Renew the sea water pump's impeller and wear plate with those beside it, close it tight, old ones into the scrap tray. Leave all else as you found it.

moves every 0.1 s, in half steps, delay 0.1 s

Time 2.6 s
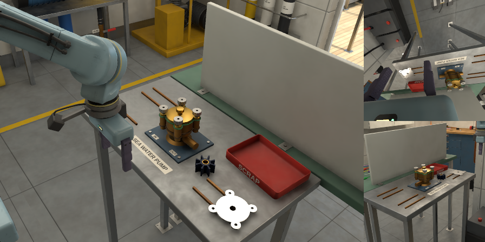C538 R464631392500600500437500578072e386558396

hold
B505500500
B518500500
B533500500
B544500500
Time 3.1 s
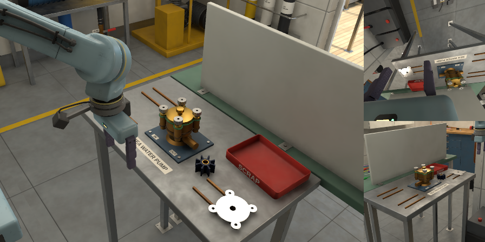C538 R469631396500600500437500578072e391558400

B545500500
B540500500
B528500500
hold
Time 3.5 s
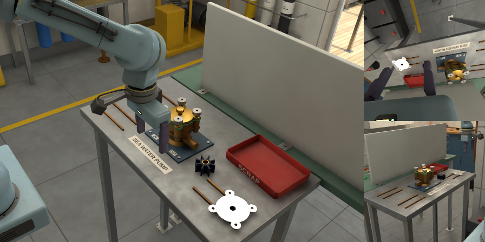C538 R483632408500600500437500578072e405558411

hold
hold
hold
hold
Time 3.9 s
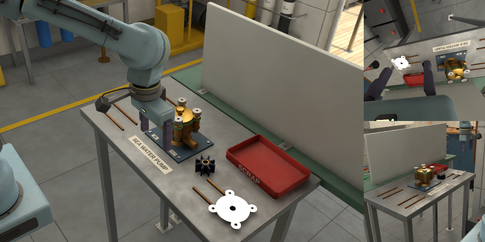C538 R483632408500600500437500578072e405558411

hold
hold
R502504514500524500500
R505506530500550500493
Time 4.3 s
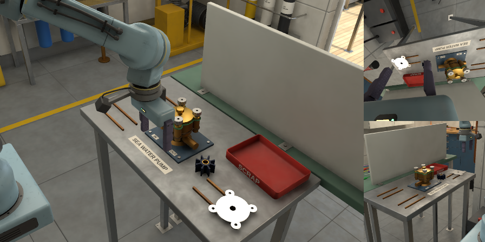C538 R483632408500600500443500582072e405558412

R509510540500568500500
R510510543500578500500
R508512547500584500494
R510512547500584500500
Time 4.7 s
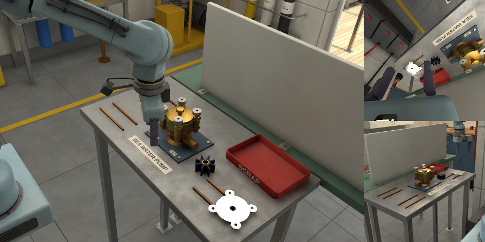C538 R485634418500600500497500600059e407559415

R510512547500586500495
R509510549500588500500
R509512549500588500500
R509512549502586501496
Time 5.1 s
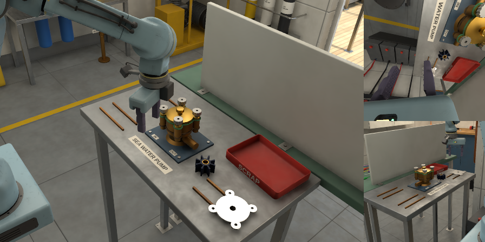C538 R487636429500600499558500581054e410560420

R509512549502588501500
R510512547500586500495
R510512550500588500500
R510512550500590500500
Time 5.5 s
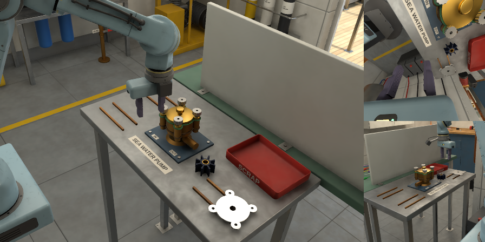C538 R489639440500600500596500527045e413562427

R510510550500592500495
R509512552500594500500
R509512552500594500495
R509514554500596500500
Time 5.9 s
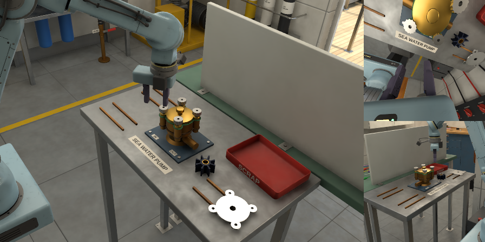C538 R491642451500600500590500457035e416565436

R509514552500590500500
R508520538500570500500
R504526522501544498500
R502518510501522498500
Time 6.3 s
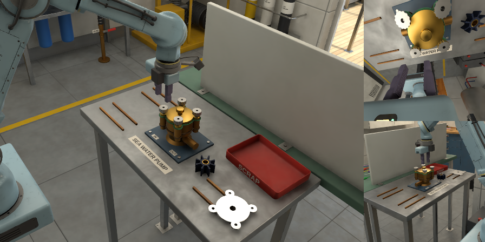C538 R493647460500600500555500416035e418568444

R500506504
hold
hold
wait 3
R500514500
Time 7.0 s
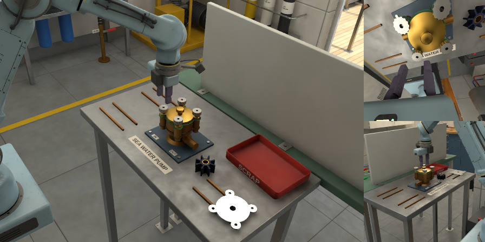C538 R493647460500600500554500416035e418569444

R500528500
R500536500
R497536501500500500495e511506501
R496530503
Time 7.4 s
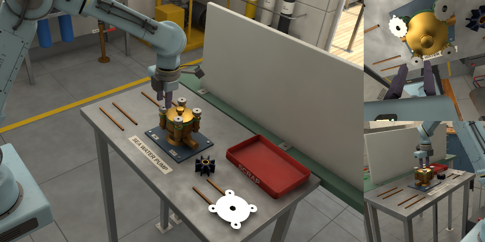C538 R493653460500600500554500416035e420570445

R495524504
R497512505
R499504502
hold
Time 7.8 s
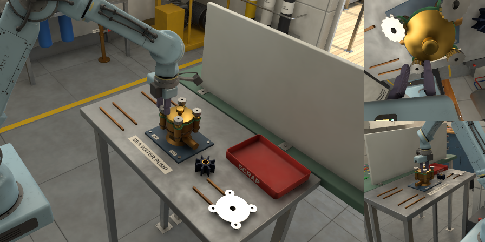C538 R492657461500600500554500416030e420571446

R500500500499500502488
hold
hold
hold
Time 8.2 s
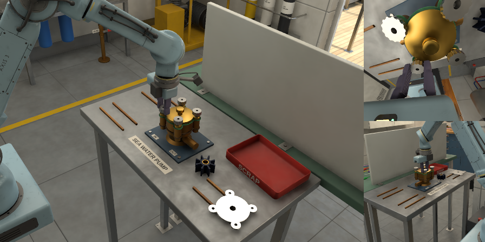C538 R492657461499600500554500416026e420571446

hold
R501500498501500498490
hold
R501500498500500500500
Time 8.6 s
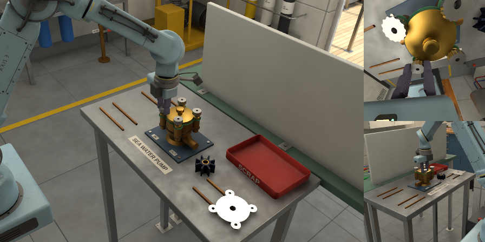C538 R492657461500600500554500416025e420571446

hold
hold
R505500503500452500500
R507498508500406500500
R506498510500390500500
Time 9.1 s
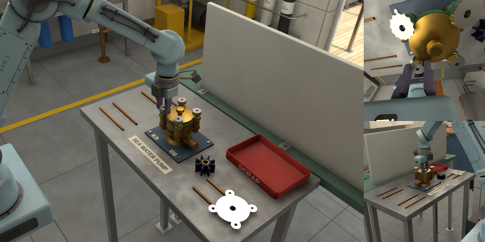C538 R493657462500600500580500439025e422571444

R505498512500390500500
R501498512500390500500
R499498511502390501500
R496498512502388501500
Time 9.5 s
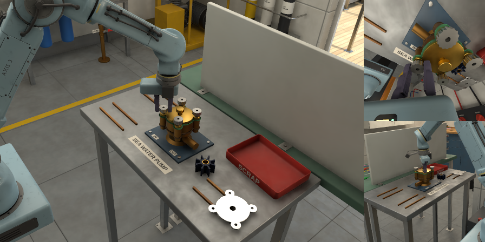C538 R493657465500600500595500530025e424571440

R495498511502390501500
R493498510500388500500
R490498506500388500500
R489498504500390500500e508496471
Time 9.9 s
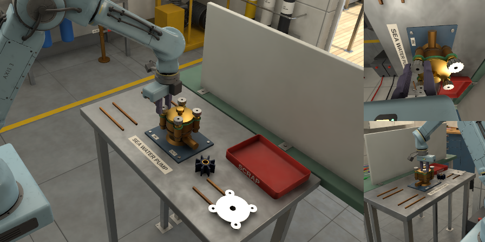C538 R492657467500600500549500587025e426570435

R487498503500390500500
R489498499500390500500
R488498496502390501500
R489498495502388501500
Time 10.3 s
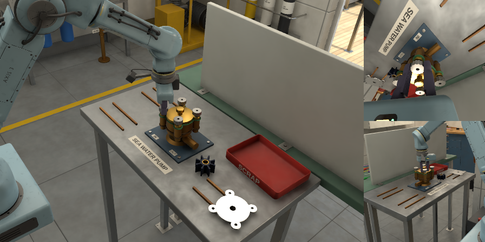C538 R489657467500600500468500595025e427569429

R490498493500392500500
R493498492500394500500
R494498490500392500500
R496498489500396500500
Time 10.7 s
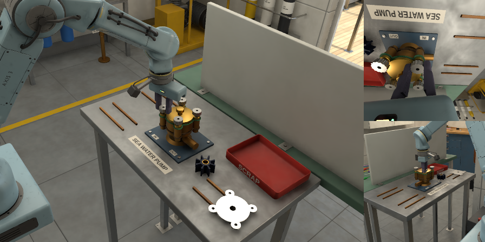C538 R488657465500600500408500540025e428569424

R499498488500396500500
R502498487502394501500
R504498488502394501500e515508465
R505498489500396500500
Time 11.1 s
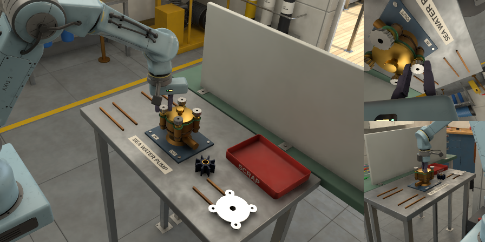C538 R488657462500600500412500453025e431570417

R507498490500394500500
R510498494500394500500
R509498496500410500500
R505498498500452500500
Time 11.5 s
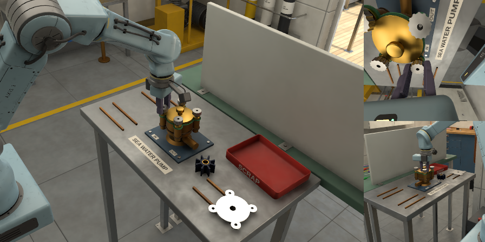C538 R489657461500600499459499409025e434572412

R503498499500486500510
R500498500500500500509
hold
hold
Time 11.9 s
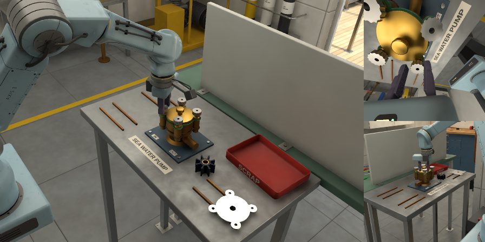C538 R489657461500600499465499406034e434572411

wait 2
R493500501500544500500
R487500503500590500500
R487500504500604500500
R491502509500604500500
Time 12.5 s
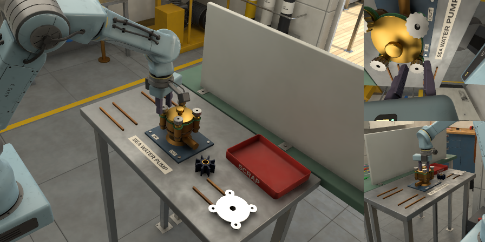C538 R488657461500600500429499430034e431570415

R494500512500602500500
R497500514500602500500e493496523
R500500513500606500500e494498524
R502500514500608500500e494500529
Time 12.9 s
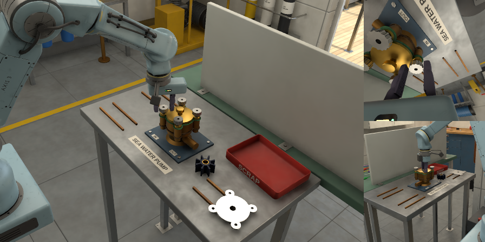C538 R486657464500600500400500502034e429569421

R503500515498606499500e494500529
R507500513497606501500
R510500512499606502500
R513500509500608500500
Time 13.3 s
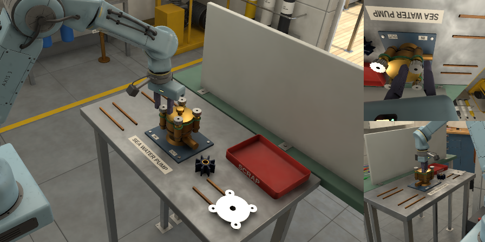C538 R488657467499600499433500574034e428569427

R515500505500608500500
R514502503500610500500
R515500501498610499500
R515500497498610499500
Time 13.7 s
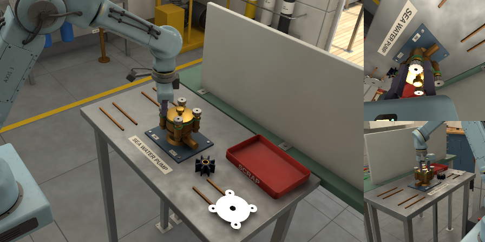C538 R491657468500600500510500600034e427570433

R514500494500610500500
R512500490500612500500
R511500488500612500500
R507502486500610500500
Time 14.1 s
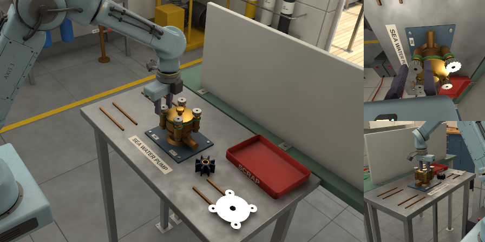C538 R494657466500600500581500558034e426571438

R504500484500610500500e494502512
R501500485500612500500
R497500485500612500500
R493500487500612500496
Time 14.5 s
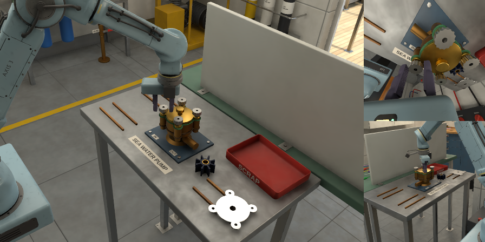C538 R494657463500600500597500477034e424571442

R489500490500610500500
R488500494500596500484
R492500498500556500500
hold
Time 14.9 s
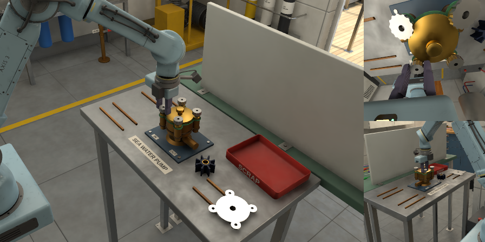C538 R492657461500600500556500417026e420571446

R501500498500502500500
hold
R501500498500500500490
R502498501500486500500
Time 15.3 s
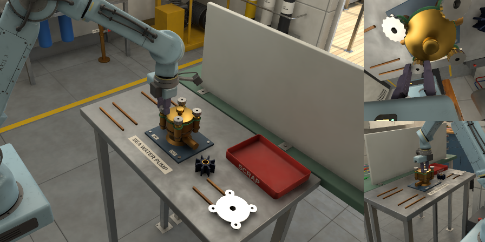C538 R492657461500600500553500415025e420571446

R504498505500442500500
R507498508500404500500
R506498510500390500500
R504498511500390500500
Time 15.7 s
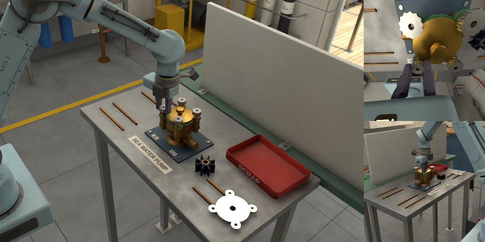C538 R493657462500600500587500452025e422571443

R501498512500388500500
R499498511500390500500e514498473
R496498512500390500500
R495498511500388500500
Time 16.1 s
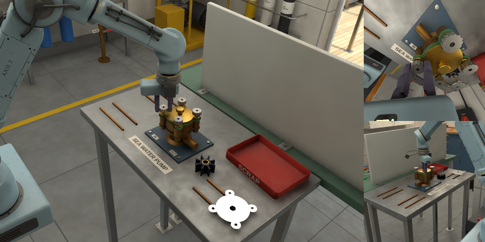C538 R493657465500600499594500534025e425570438

R491498509502390501500
R490498506502390501500
R489498504500388500500
R488498501500390500500
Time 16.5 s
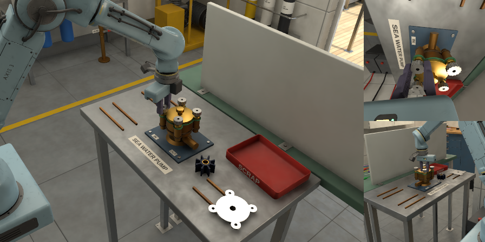C538 R492657467500600500536500593025e427570433

R489498499500390500500
R488498496500388500500
R489498495500392500500
R490498493502392501500
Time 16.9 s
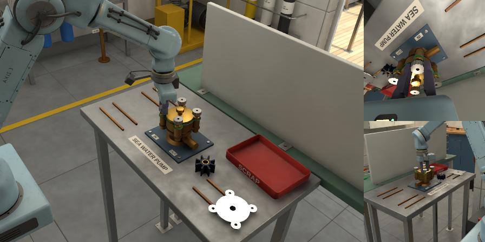C538 R489657467500600499454500589025e427569428

R493498492502394501500e508500466
R495498488500394500500
R496498489500396500500
R499498488500396500500
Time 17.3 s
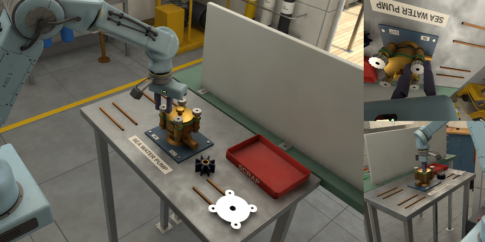C538 R487657465500600500404500527025e429569421

R502496487500394500500
R504496488500394500500
R505496489500392500500
R509496491502396501500
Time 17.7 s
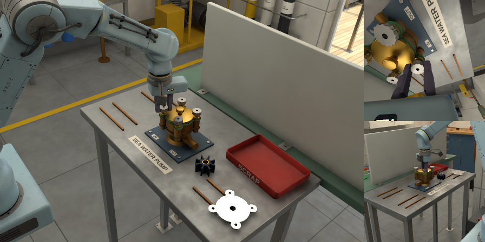C538 R488657462500600499414500449025e431570416

R510496494502394501500
R509496496500418500500
R505496498500462500500
R503496499500492500510
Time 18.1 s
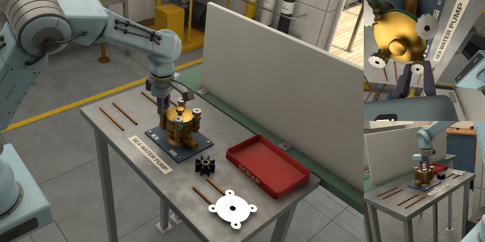C538 R489657461499600500464499407025e434572412

R500496500500500500509
hold
R499500502500502500500
hold
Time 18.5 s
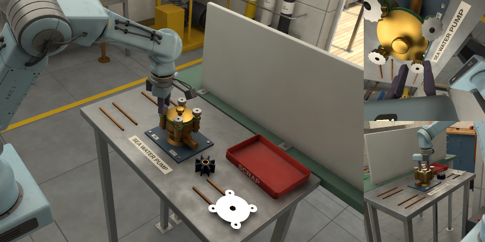C538 R489656461500600500466499406034e434572412

hold
R493502501500546500500e494496504
R487502503500590500500
R487502504500604500500
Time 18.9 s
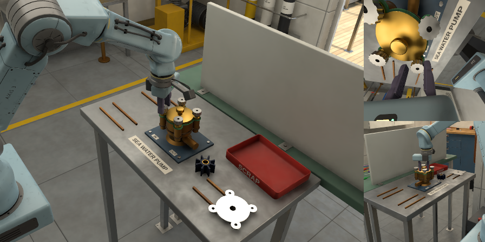C538 R488657461500600500444499417034e432571413

R491500509500602500500
R494500512500604500500
R495500513500606500500
R499500515498606499500
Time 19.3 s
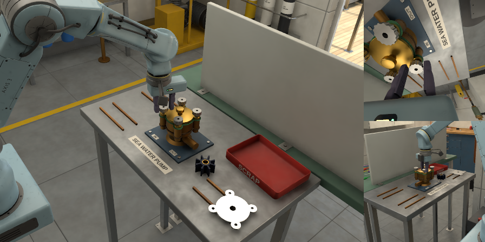C538 R486657463500600500400500491034e429569419

R503500515498606499500
R506500514500606500500
R508500511500606500500
R508500511499606502500
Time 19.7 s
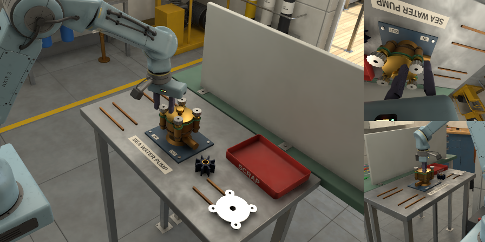C538 R487657466500600500419500559034e427569426

R511500510499608502500
R514500507500610500500e503504521
R514500503498608499500e502504519
R517500497498610499500
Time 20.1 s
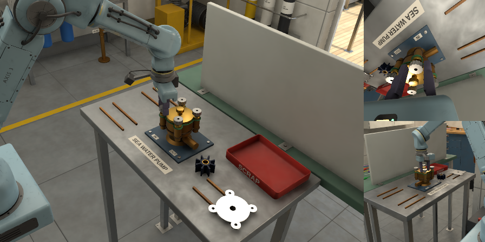C538 R490657468500600500499500600034e427570431

R515500497500612500500
R514500494500610500500
R512500490500610500500
R510502489500610500500
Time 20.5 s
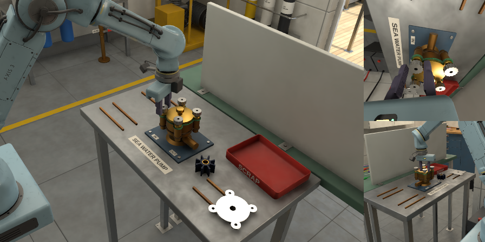C538 R493656467500600500567500574034e426571437

R507500486500610500500
R505500487500612500500
R501500485500612500500
R497500485500610500500
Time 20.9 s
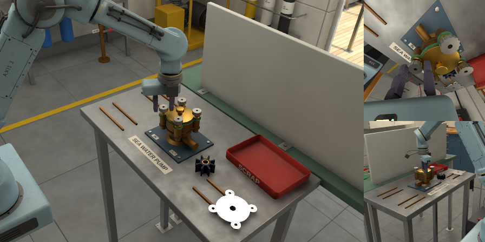C538 R495657463500600500599500488034e424571441

R494500486500612500496e486498515
R489500490500610500500e485498517
R488500494500598500484e484498519
R492500498498554499500
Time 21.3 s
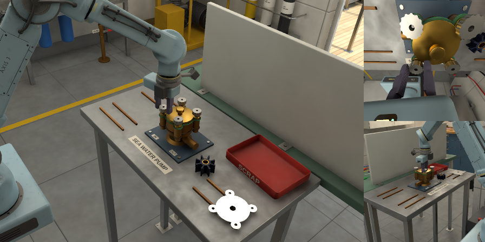C538 R493657461500600500566500425028e421571445

hold
hold
hold
R501500498500498500490
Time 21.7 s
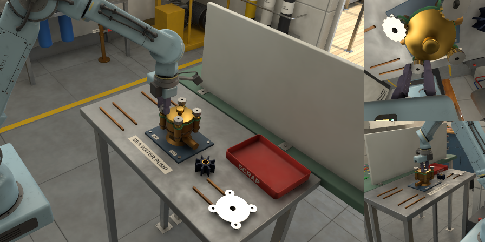C538 R492657461500600500553500415025e420571446

R502500501500484500500
R504500505500442500500
R507498508500406500500
R506498510500392500500
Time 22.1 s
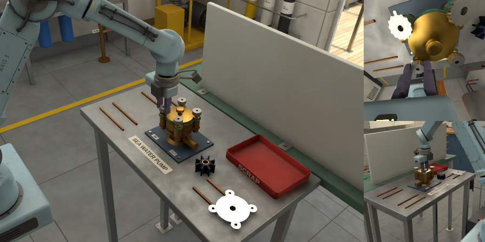C538 R493657462500600500576500434024e422571444

R504498511502388501500
R501498512502388501500
R499498511500390500500
R496498512500390500500
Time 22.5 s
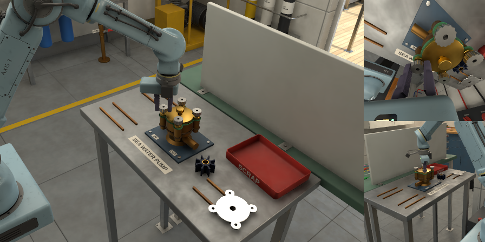C538 R493657464500600500599500514024e424570439

R495498511500390500500
R494498508500388500500
R490498506499390502500e510498471
R489498504499390502500
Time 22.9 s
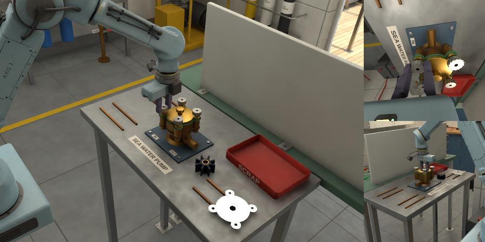C538 R492657467500600500555500584024e426570434

R488498501500390500500
R489498499500390500500
R488498496500390500500
R489498495500390500500
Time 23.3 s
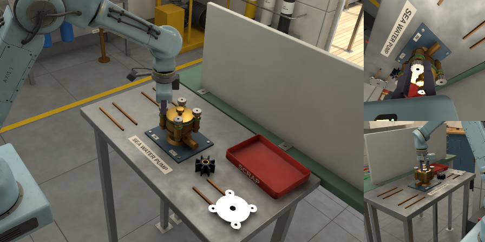C538 R490657467500600500475500597024e427569429

R490498493500390500500
R493498492500394500500
R496498491500396500500
R496498489500394500500
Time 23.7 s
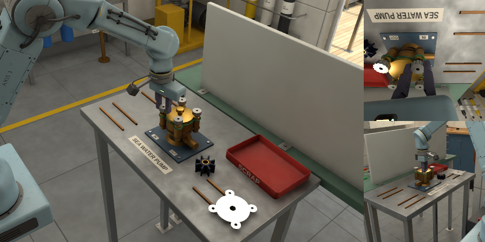C538 R488657465500600500412500547024e428569423

R499498488500394500500
R502498487500392500500
R504498488500394500500e516508468
R505498489500394500500
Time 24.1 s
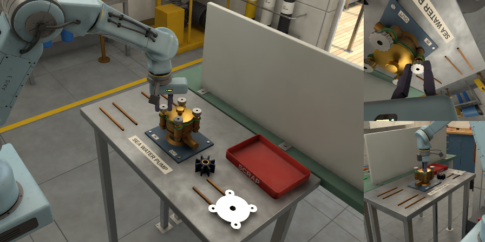C538 R488657463500600500409500458024e430570417

R509498491500394500500
R510498494500394500500
R509498496500420500500
R504498497499460502500
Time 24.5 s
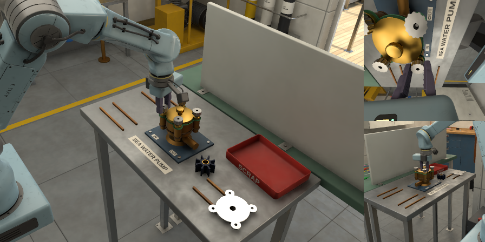C538 R489657461500600500461500408024e434572412

R501498498499490502510
R500498500500500500509
hold
hold
